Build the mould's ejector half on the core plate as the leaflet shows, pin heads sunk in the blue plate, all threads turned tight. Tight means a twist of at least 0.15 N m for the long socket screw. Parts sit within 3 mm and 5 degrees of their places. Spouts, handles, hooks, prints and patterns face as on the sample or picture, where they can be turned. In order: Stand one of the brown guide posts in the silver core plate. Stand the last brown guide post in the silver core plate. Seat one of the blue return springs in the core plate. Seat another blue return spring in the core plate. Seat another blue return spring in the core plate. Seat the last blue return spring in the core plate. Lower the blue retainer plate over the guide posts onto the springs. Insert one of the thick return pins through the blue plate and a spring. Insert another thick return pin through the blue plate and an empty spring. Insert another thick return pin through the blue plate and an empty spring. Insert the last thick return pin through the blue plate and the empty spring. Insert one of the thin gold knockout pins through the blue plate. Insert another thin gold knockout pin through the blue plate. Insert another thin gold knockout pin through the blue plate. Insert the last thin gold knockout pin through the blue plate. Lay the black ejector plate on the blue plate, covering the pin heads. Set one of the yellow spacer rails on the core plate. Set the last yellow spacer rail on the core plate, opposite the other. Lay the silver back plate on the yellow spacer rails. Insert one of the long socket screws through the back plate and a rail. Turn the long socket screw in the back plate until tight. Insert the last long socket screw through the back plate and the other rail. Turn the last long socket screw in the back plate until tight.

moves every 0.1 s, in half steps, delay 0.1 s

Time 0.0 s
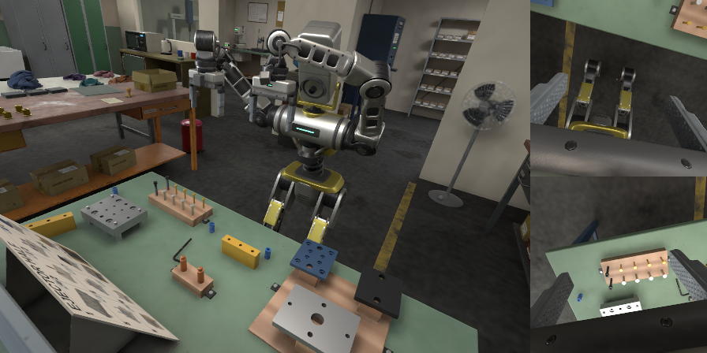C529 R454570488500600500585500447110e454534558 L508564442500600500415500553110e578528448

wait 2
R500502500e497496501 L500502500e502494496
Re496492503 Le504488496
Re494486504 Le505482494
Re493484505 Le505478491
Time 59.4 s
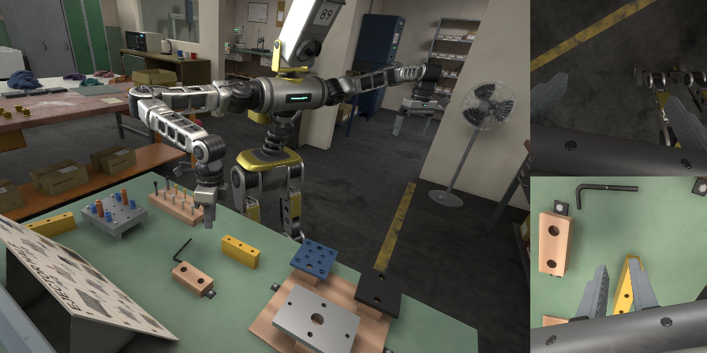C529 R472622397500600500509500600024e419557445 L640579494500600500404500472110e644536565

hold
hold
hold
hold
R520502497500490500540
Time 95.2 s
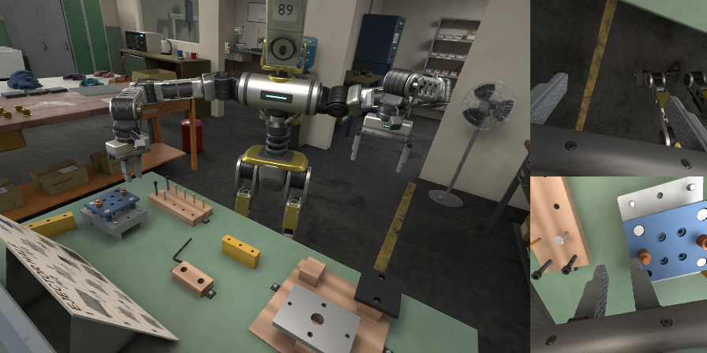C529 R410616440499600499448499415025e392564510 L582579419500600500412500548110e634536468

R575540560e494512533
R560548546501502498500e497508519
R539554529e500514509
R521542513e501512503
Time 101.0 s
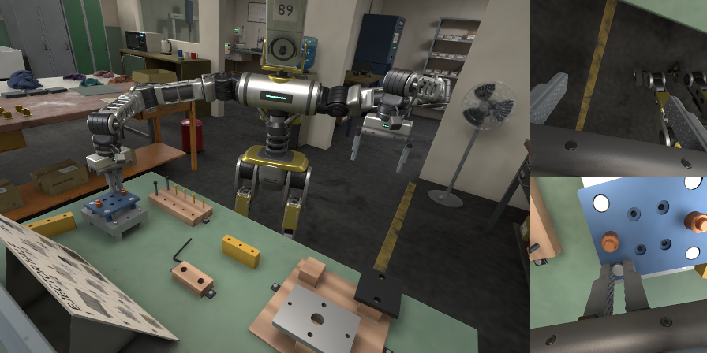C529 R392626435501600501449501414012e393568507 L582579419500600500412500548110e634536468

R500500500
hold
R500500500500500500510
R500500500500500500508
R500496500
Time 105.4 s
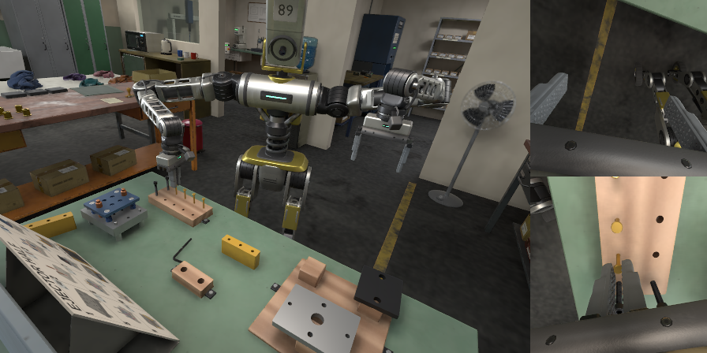C529 R430632461500600500463500407009e390567521 L582579419500600500412500548110e634536468

R494410495500490500500
R486400488500478500500
R466408469500470500500
R445426450500466500500
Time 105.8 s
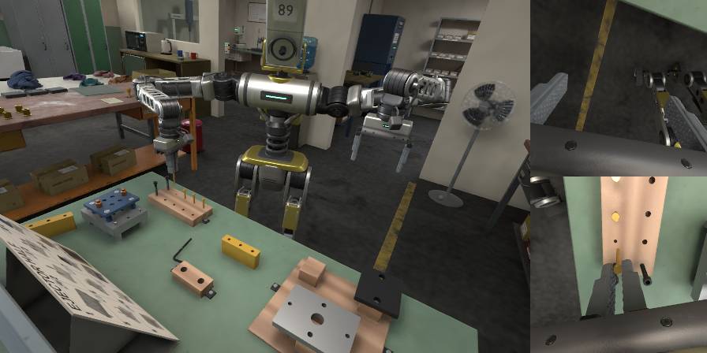C529 R428613459500600500473500404009e390562520 L582579419500600500412500548110e634536468

R428452434500466500500
R420472428500468500500e506492462
R420482428499466502500
R424484433499464502500
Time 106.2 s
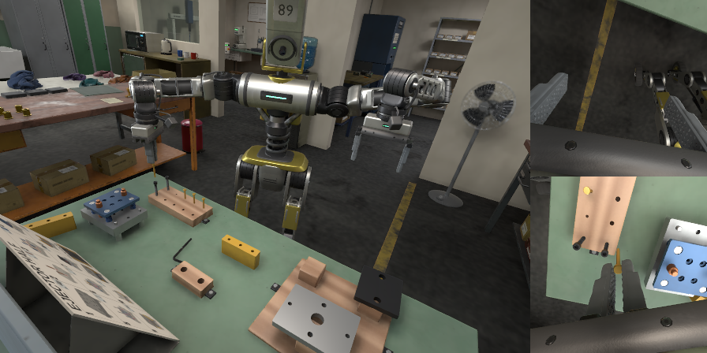C529 R413604446501600500497500400009e391561512 L582579419500600500412500548110e634535468

R429488437499462502500
R432492439499462502500
R441508448499464502500
R452526458499470502500
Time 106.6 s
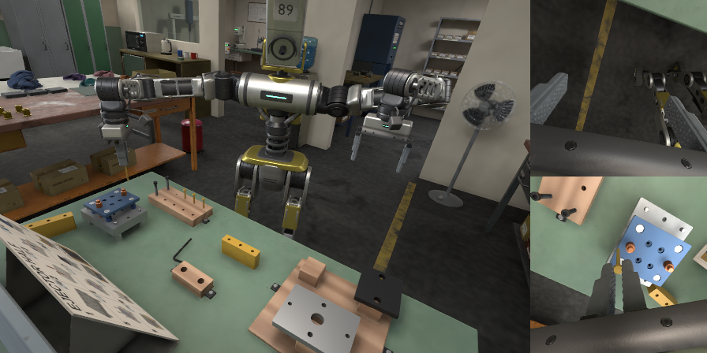C529 R398601432501600500524500403009e394560502 L582579419500600500412500548110e634535468

R468546470499484502500
R481556484499494502500
R492538494
R496514498
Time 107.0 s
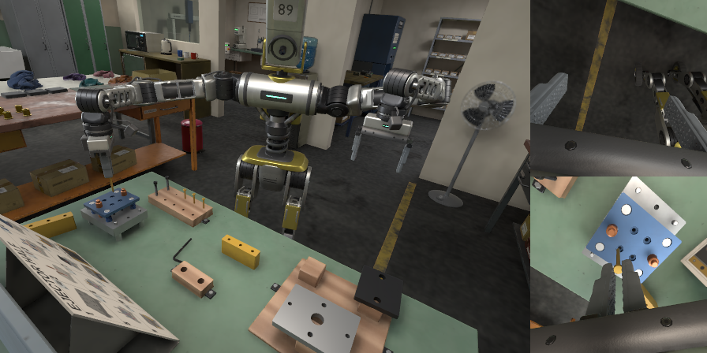C529 R392610427500600500534500406009e396563499 L582579419500600500412500548110e634535468

hold
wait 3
R502500501
hold
hold
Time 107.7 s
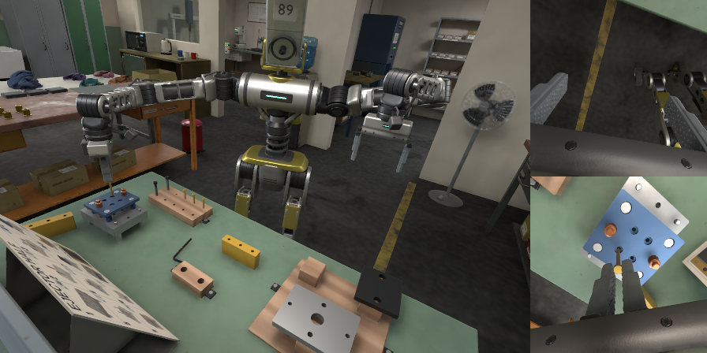C529 R392611427500600500534500406009e396563499 L582579419500600500412500548110e634535468

hold
R498500499
hold
R498500499
R498502499
R500506500
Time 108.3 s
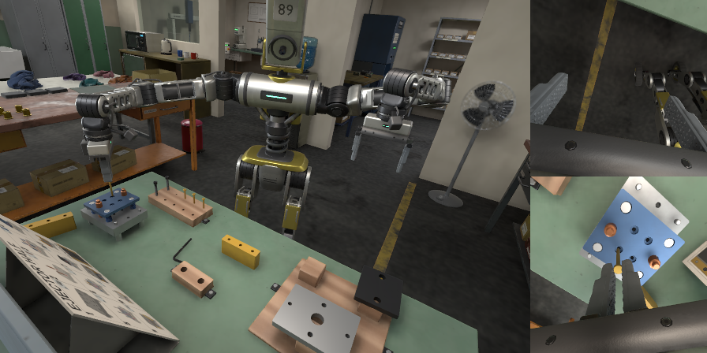C529 R392611427500600500534500406009e396563499 L582579419500600500412500548110e634535468

R500512500
R500514500
R500514500
hold
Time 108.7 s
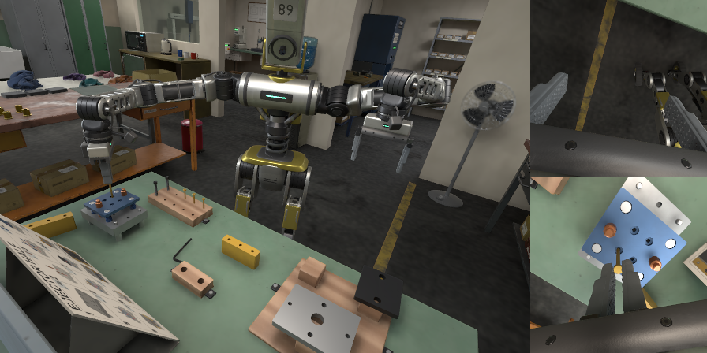C529 R392613427500600500534500406009e396564499 L582579419500600500412500548110e634535468

R500504500
hold
hold
R500516500
R500534500
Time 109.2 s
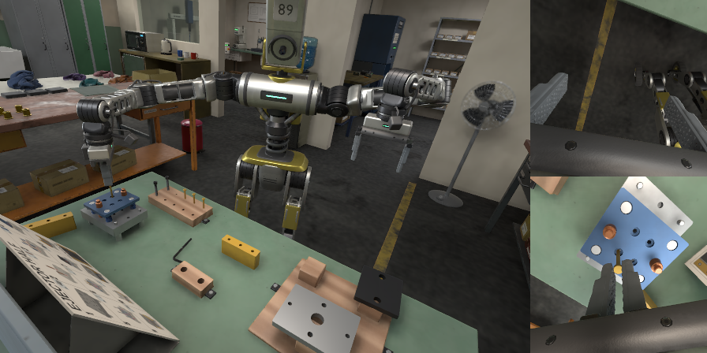C529 R392615427500600500534500406009e396565499 L582579419500600500412500548110e634535468

R500546500
R500546500
R500536500
R500524500
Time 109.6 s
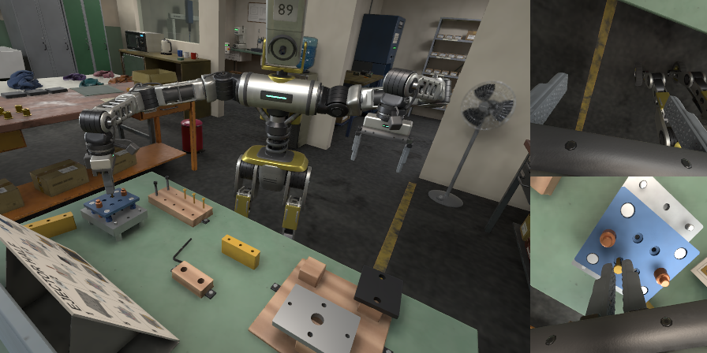C529 R392624427500600500534500406009e396568499 L582579419500600500412500548110e634535468

R500510500
hold
R500500500
hold
R500500500500500500510
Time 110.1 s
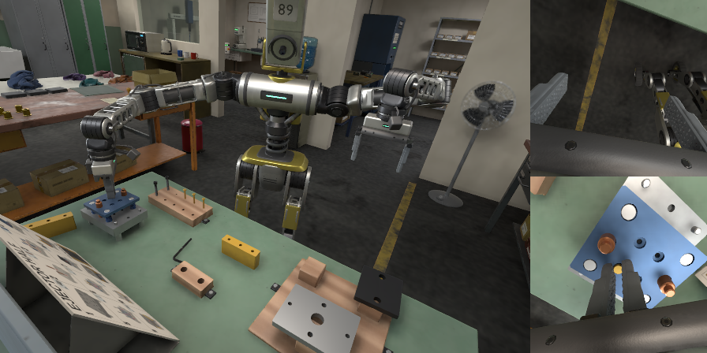C529 R392626427500600500534500406009e396568499 L582579419500600500412500548110e634535468

R500500500500500500508
hold
hold
R500494500
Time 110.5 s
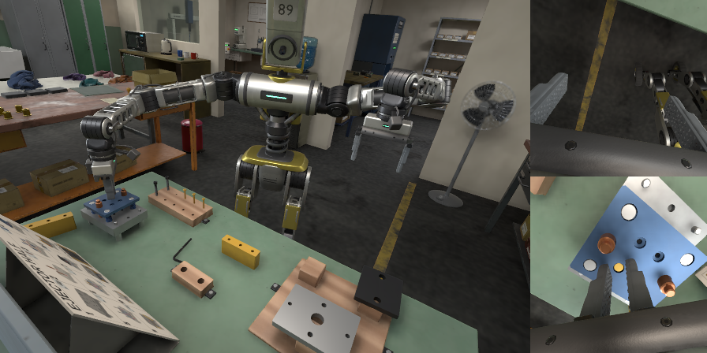C529 R392626427500600500534500406017e396568499 L582579419500600500412500548110e634535468

R502468501500504500500
R504440502500512500500
R517428511500524500500
R535434520500534500505
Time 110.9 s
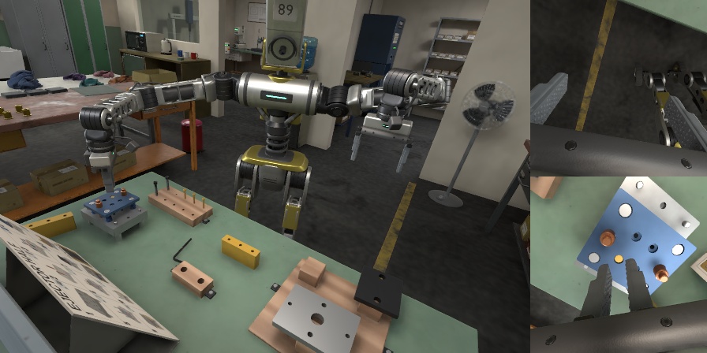C529 R393616428500600500526500403017e395565500 L582579419500600500412500548110e634535468

R559462534500538500500
R578496546500538500500
R590522552501536498500
R592532553501534498500
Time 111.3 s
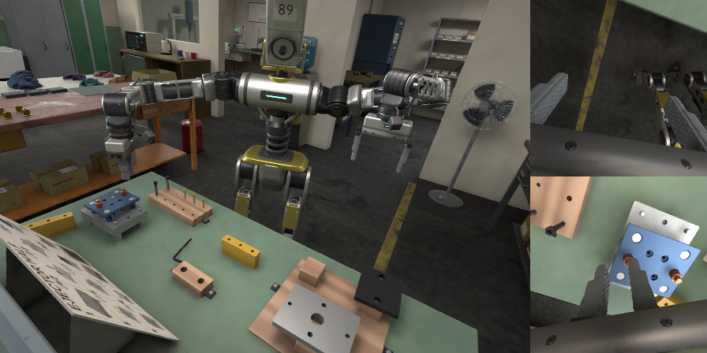C529 R408613437500600499499499400022e393565507 L582579419500600500412500548110e634535468

R586534551501536498500
R580532545501540498500e496506516
R575530542501540498500e499504506
R570528540501540498500
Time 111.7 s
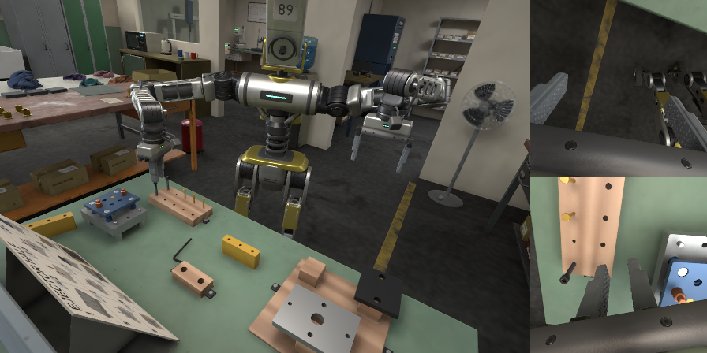C529 R426619447500600500472500404022e392566510 L582579419500600500412500548110e634536468

R562528536501540498500
R553528532500538500500
R545532525500526500500
R537534521501512498500
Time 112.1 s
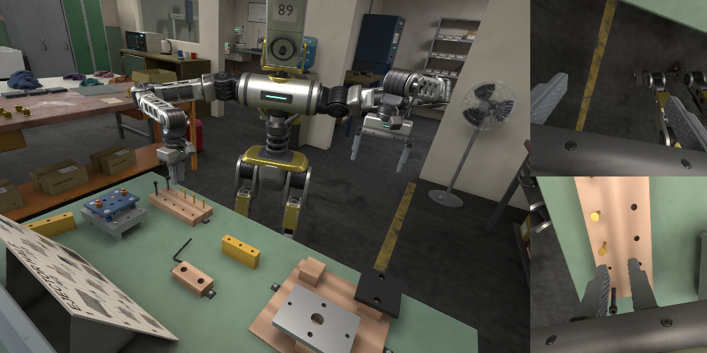C529 R437625453500600499448499414022e393569510 L582579419500600500412500548110e634536468

R521522513501504498500
hold
hold
hold
R498510499
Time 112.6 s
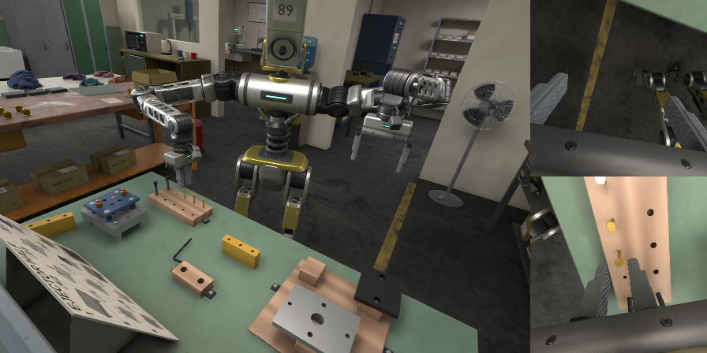C529 R440628455500600500447500415022e393571510 L582579419500600500412500548110e634536468

R497520501
R499524502
R499522502
R500514500
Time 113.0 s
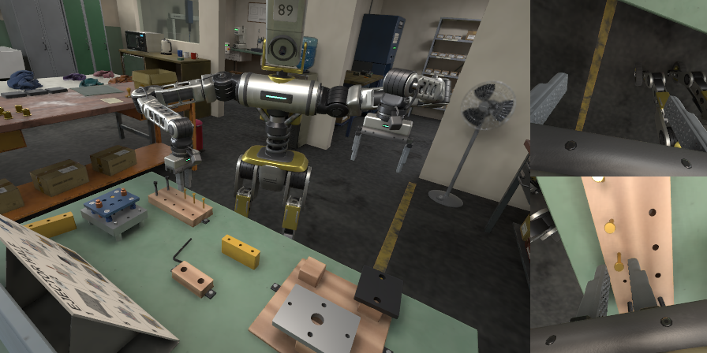C529 R440633455500600500447500415022e393572510 L582579419500600500412500548110e634536468

hold
hold
R500500500500500500478
hold
hold
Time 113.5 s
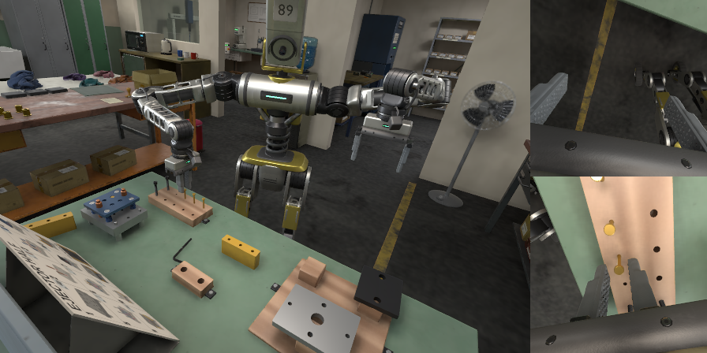C529 R440633455500600500447500415009e393572510 L582579419500600500412500548110e634536468

hold
R500494500
R500468500
R498438499500502500500
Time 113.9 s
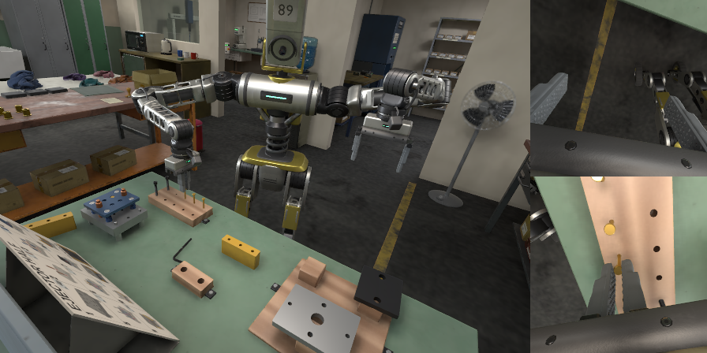C529 R440631455500600500447500415009e393572510 L582579419500600500412500548110e634536468

R496412496500512500500
R489400490502524501500
R472410477502532501500
R451430459500536500500
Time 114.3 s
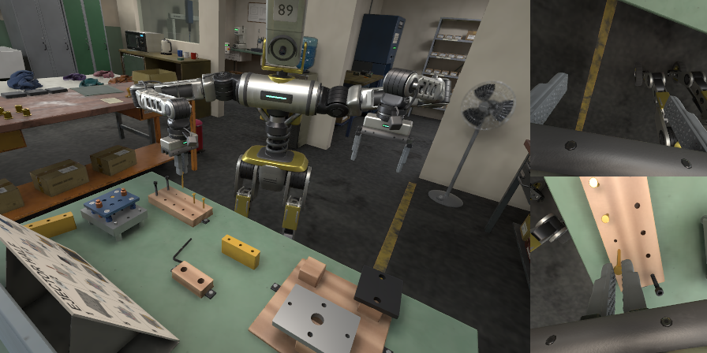C529 R437612453500600500435500424009e392566509 L582579419500600500412500548110e634536468

R430462444500536500500
R419488434500536500500
R418500432499536502500
R423502436499536502500
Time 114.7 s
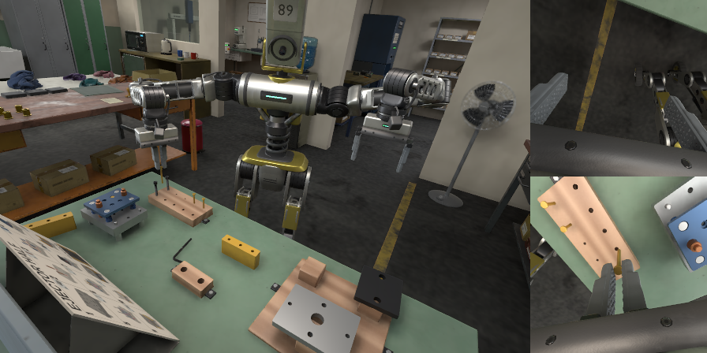C529 R421607440501600500417501444009e393564505 L582579419500600500412500548110e634536468

R429504441499538502500e509494473
R433506446499538502500
R441506452499538502500
R447510458499538502500
